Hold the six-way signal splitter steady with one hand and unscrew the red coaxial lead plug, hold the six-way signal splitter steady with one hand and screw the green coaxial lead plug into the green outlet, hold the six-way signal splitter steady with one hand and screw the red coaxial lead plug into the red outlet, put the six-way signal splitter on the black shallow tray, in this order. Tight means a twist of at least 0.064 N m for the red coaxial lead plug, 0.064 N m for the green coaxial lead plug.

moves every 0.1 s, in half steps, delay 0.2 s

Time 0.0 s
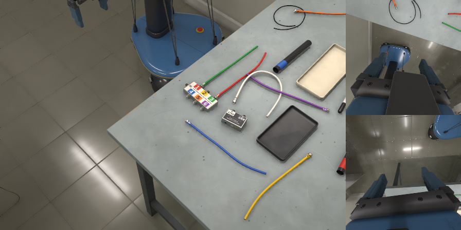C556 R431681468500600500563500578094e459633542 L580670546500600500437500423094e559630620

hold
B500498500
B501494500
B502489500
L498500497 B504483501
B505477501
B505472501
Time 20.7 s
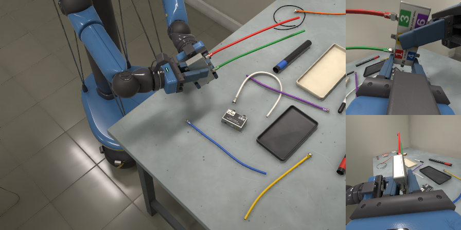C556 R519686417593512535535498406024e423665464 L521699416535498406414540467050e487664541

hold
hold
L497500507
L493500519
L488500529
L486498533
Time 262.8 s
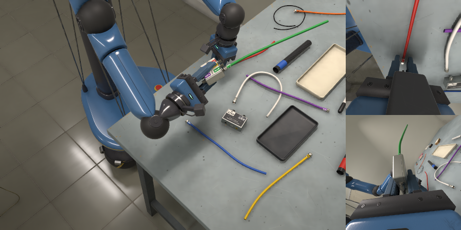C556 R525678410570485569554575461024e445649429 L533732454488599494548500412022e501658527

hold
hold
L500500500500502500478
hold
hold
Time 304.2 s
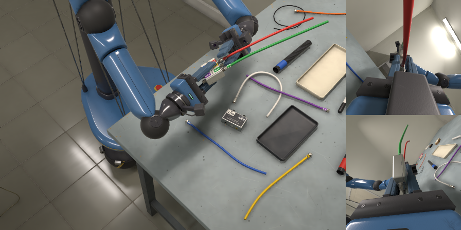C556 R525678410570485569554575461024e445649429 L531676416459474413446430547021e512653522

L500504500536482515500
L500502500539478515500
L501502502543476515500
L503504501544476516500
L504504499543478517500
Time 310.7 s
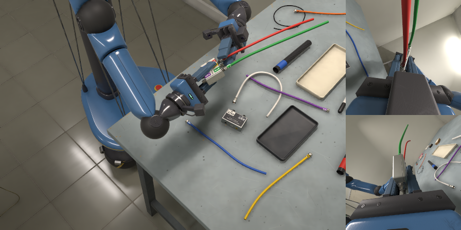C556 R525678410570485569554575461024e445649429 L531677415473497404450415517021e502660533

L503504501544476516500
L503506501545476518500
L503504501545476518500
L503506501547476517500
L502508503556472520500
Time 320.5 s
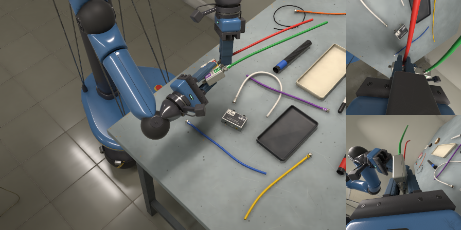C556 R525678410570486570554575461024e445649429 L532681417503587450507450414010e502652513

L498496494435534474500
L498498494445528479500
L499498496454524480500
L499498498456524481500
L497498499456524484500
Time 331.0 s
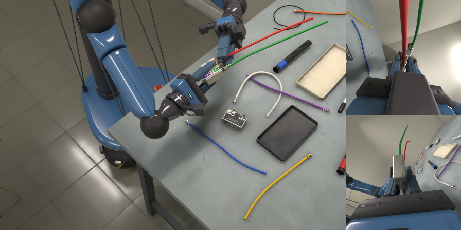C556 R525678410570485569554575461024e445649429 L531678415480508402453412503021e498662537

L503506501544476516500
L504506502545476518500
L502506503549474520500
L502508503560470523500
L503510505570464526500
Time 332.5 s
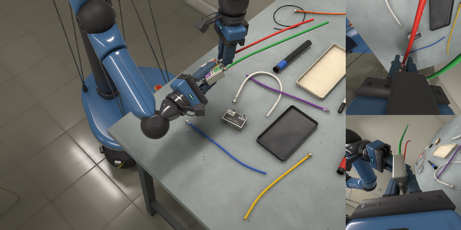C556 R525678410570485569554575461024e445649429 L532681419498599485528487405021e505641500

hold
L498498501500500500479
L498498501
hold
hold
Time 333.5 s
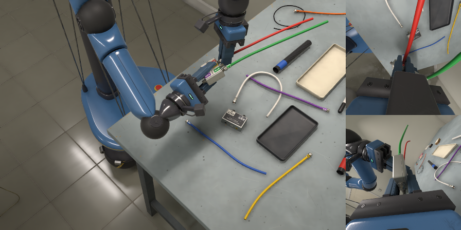C556 R525678410570485569554575461024e445649429 L532681418498599485527486405010e505641500

L500502500438532479500
L501500497422542472500
L499496496420542469500
L498494494424540471500
L498496494432536473500
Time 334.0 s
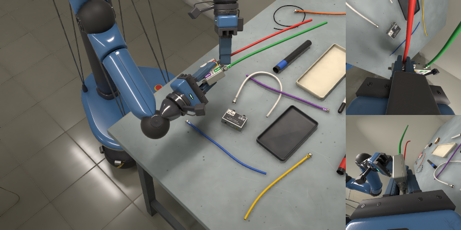C556 R525678410570487570553575461024e445649429 L532681417503577437496437422010e499656521

L499496496445528479500
L499498496455524482500
L498498497456524484500
L499496498456522484500
L499496498456522484500
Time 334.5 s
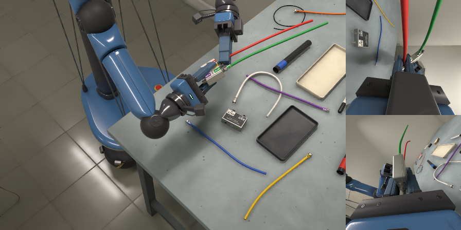C556 R525678410571487569553575460024e445649429 L532679415491531405463411474010e495663539

L499494498456522484500
L499494498456522484500
L497494499457522483500
L496492501458522484500
L494490502461520485500
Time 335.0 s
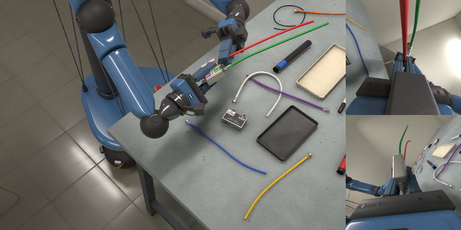C556 R525678410571486569553575460024e445650429 L531678415471492405449417522010e501660534

L497492502475512490500
L498494501489506498500
L498496501497502499500
hold
L497496499500500500511
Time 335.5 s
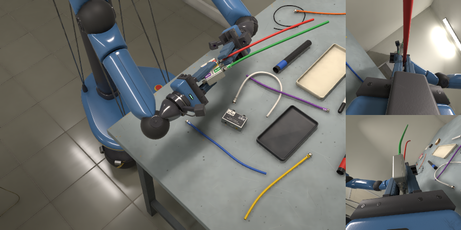C556 R525678410571485569554575461024e445649429 L530677416459473413446430547010e511653522

R498500501500500500500
hold
R501500502 L500498500
hold
hold
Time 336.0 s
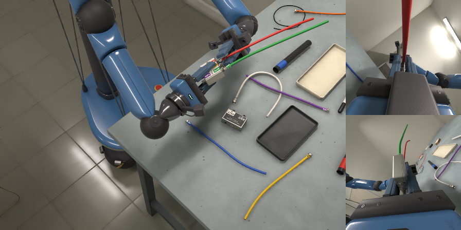C556 R525678410571485569554575462024e445649429 L530676415459474413446430547021e511653522

hold
L500502500513494506500
L501504497528486510500
R498498501 L500502500535482513500
L501500502539478515500
L501502502543476515500
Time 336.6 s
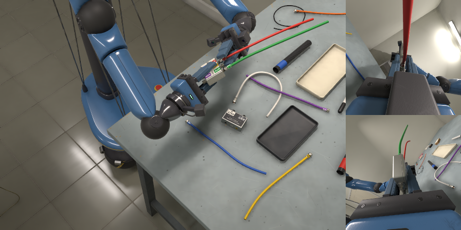C556 R525678410570485569554575461024e445649429 L530677415464482409447423536021e506657528

L503504501544476516500
L504504499543476517500
L502504499545478518500
L503506501545478518500
L503506501544476516500
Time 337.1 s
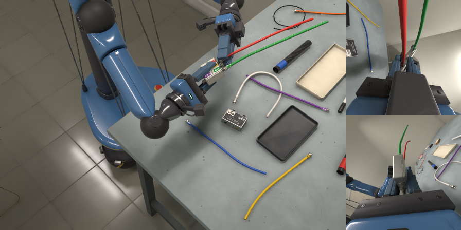C556 R525678410570485569554575461024e445649429 L531678415485517403456411491021e496662539

L502506503547474517500
L503508505559470521500
L503510505569466524500
L503510508578460528500
L502510511586454532500
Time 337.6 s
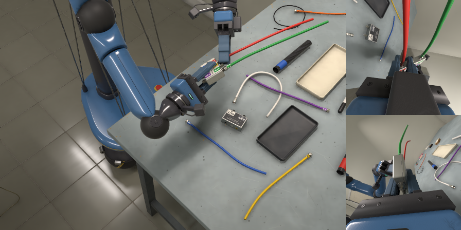C556 R525678410570485569554575461024e445649429 L532680416500559419480421442021e496661533

L499504510579458529500
L496500512565468522500
L497498509542480513500
L499496506516492506500
hold
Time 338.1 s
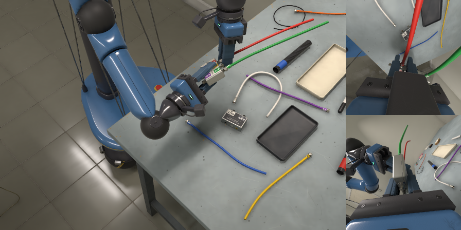C556 R525678410571485569554575461024e445649429 L532682418500598478524479405021e504644503

hold
hold
hold
hold
L500502500
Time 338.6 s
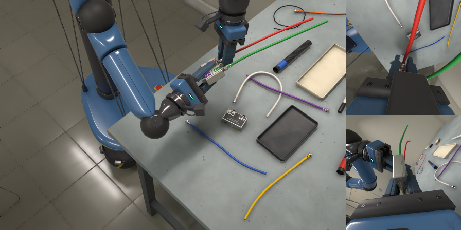C556 R525678410571485569554575461024e445649429 L532681419498599485528486405021e505641500

L500502500
hold
hold
hold
L500498500500500500479
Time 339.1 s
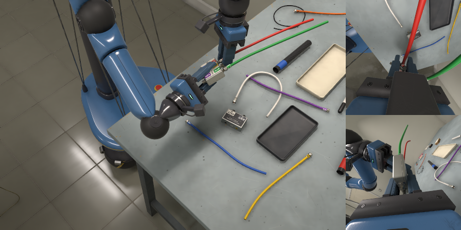C556 R525678410571485569554575461024e445649429 L532682418498599485528486405021e505641500

hold
hold
hold
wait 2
L500500500496502498500
L500500500477512491500
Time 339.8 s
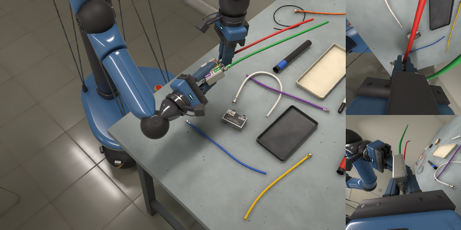C556 R525678410571485569554575461024e445649429 L532682418498599485528486405011e506641500

L500502500456524484500
L501500497432536477500
L501498494418544470500
L499496496423542470500
L498496494429538472500
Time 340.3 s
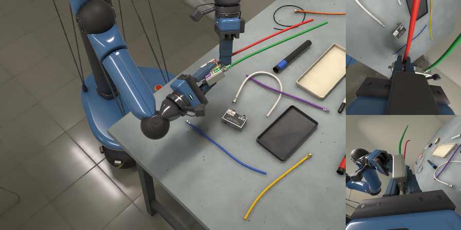C556 R525678410570486570553575461024e445649429 L532682417503584446503446416010e501653515

L498496494436532475500
L499498496448526479500
L499498496455522482500
L499498498457522483500
L498498501457522483500
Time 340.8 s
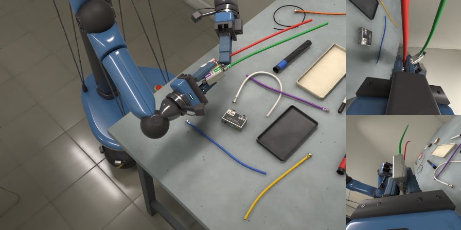C556 R525678410571487569553575460024e445649429 L532680415493537408466412467010e495662538

L497496499456522484500
L499496498456522484500
L499498498457522483500
L497496499457522483500
L496494501458520484500
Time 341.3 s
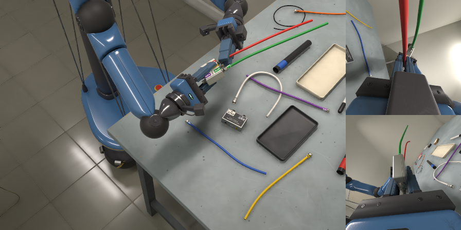C556 R525678410571487569553575460024e445650429 L531678415475498403451414514010e499661536

L495492503462518486500
L497492502477512491500
L498496501491506497500
L498498501497502499500
hold
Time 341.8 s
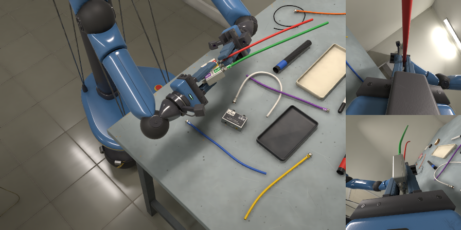C556 R525678410571485569554575461024e445650429 L531677415459474413446430546010e511653522

hold
hold
hold
L498498501500500500511
L498498501
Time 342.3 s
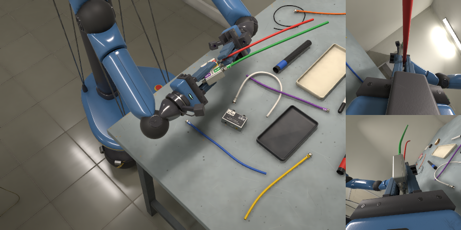C556 R525678410571485569554575461024e445649429 L530677415459473413446430547010e512653521

hold
hold
L500500500501500502500
L502502499513494506500
L502502499528486510500
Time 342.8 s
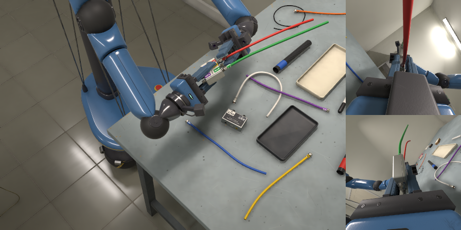C556 R525678410570485569554575461024e445649429 L530677415459474413446430547021e511653522

L498502501535482513500
L499500503538480514500
L501502502543478515500
L502504499544476516500
L504504499544476516500
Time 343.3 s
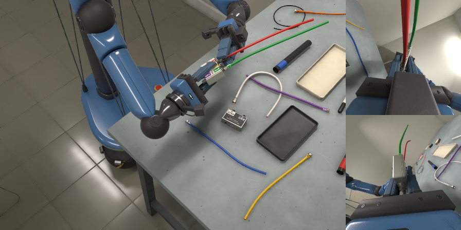C556 R525678410570485569554575461024e445649429 L531678415476502403451414510021e499661536

L504506499544476516500
L503506501544476516500
L501504502545476518500
L502506503548476519500
L502508503558470522500
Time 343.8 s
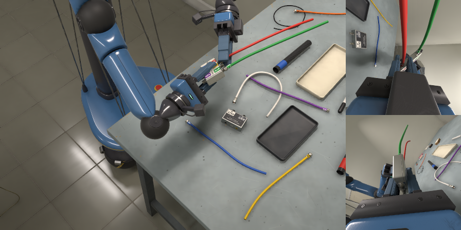C556 R525678410570485569554575461024e445649429 L531679415495541409468413463021e495662538

L503510505569464524500
L504510507578460528500
L502510511586456532500
L499504513579458529500
L498500511565468522500
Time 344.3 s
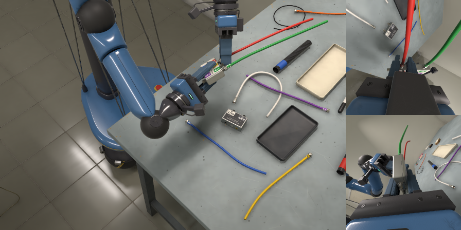C556 R525678410571485569554575461024e445649429 L532681416504584447503446416021e499656522

L497498509542480513500
hold
hold
hold
hold
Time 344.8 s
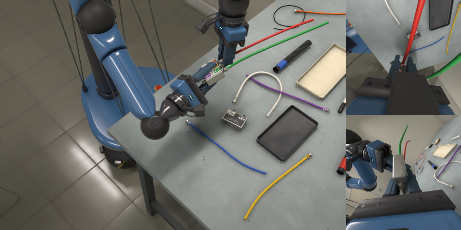C556 R525678410571485569554575461024e445649429 L532682418498599485528486405021e505641500

L500500500501500502500
hold
hold
hold
hold
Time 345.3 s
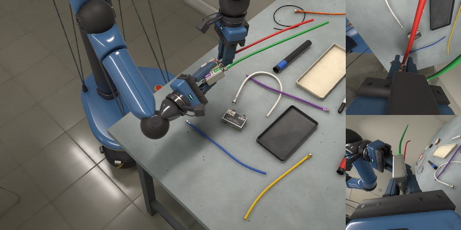C556 R525678410571485569554575461024e445649429 L532682418497599486528487405021e506641500

hold
hold
L500500500500500500479
hold
hold
L498498501
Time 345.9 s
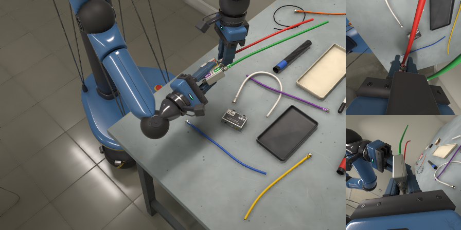C556 R525678410571485569554575461024e445649429 L532682418497599486528487405021e506641500

hold
hold
L500498500493504497500
L499500498484508494500
L499500498477512491500
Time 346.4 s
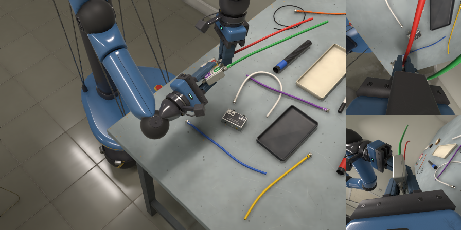C556 R525678410570485569554575461024e445649429 L532682418498599485527486405010e505642501

L501496497475514490500
L501496497473514492500
L499498496472516490500
L499498496471516488500
L499496496468516488500
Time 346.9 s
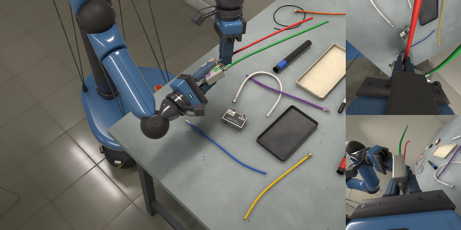C556 R525678410570485569554575461024e445649429 L532681418502594466516466407010e503649509

L499496498475512490500
L499498498488506496500
R499498503503500501500
hold
hold
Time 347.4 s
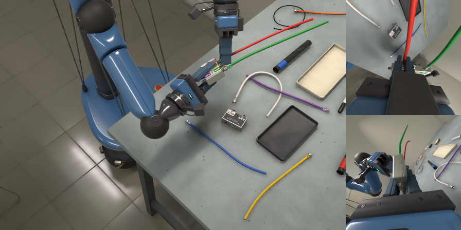C556 R525678410571485569554574461024e445649429 L532681417504584446502446416011e500655519

L500498500
hold
L500498500497500499511
hold
hold
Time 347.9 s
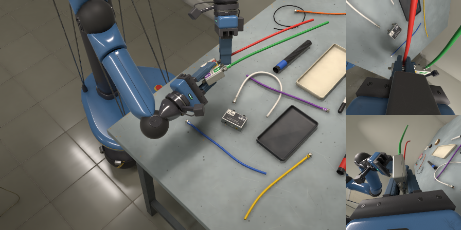C556 R525678410571485569554575461024e445650429 L532681417504584446502446416011e500655519

R500498500
hold
hold
hold
hold
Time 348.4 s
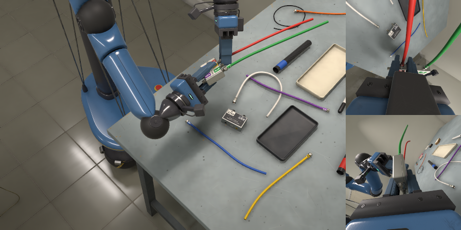C556 R525678410571485569554575462024e445649429 L532681417504583445502445417022e500655519

hold
L499498503
hold
L499498503
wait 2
L488480515500500500540
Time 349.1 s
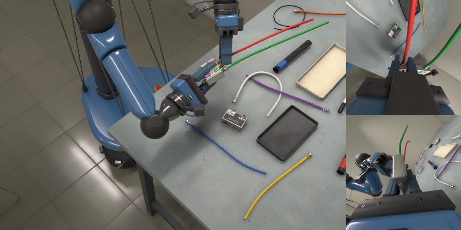C556 R525678410571485569554575462024e445649429 L532681417504583445502445417022e500655520

L478462529502502499540
L483462540502508492540
L491474549505514485539
L503488555506520480500
R504498502 L514500561508526473500
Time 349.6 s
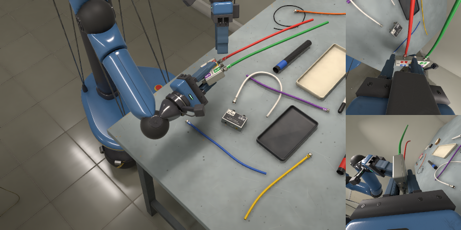C556 R525678410571485569554575462024e445649429 L529673425506584446494446416059e497658524

R519502511496500505500 L521504568510530467500
R534504523492500510500 L521504572509532463500
R538504525492500513500 L518504572509534463500
R534502523493500512500 L516504564510534465500
R520500513496502508500 L509504547512532463500
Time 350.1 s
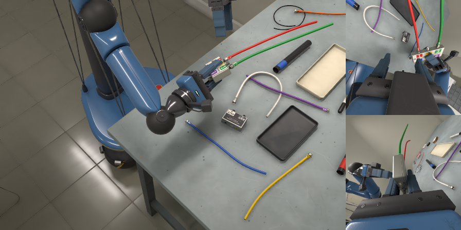C556 R531679413571491570550576459024e446650431 L533674442517584449459459419070e494662534

R505500504498502501500 L501506528514532462500
L492506505515534464500
L482506488517532465500
L473506470517532465500
L468504454517532465500
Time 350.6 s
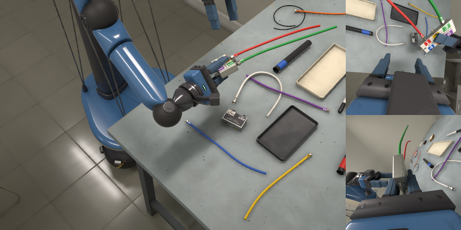C556 R534679416572496569546577456024e447651434 L534675450530582452425489435070e489664544

L465504447517530467500
L465504444516528470500
L474506450514522474500
L483510456511516481500
L499518462505510489500
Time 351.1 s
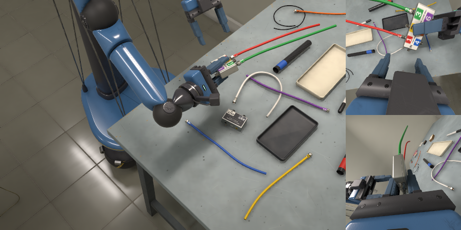C556 R534679416572496569546577456024e447651434 L525677437543579455412525460070e488663537

L512524471502506496500
L511516483
hold
hold
hold
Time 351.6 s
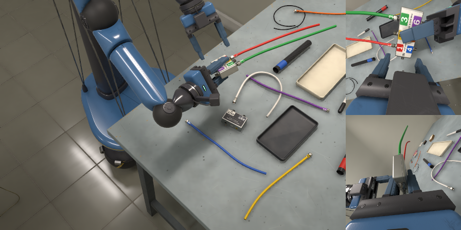C556 R534679415572496569546577456024e447651434 L526682429545577456411533468070e488661530

hold
L509514492499498498500
L518528481
L520532480
L516528485
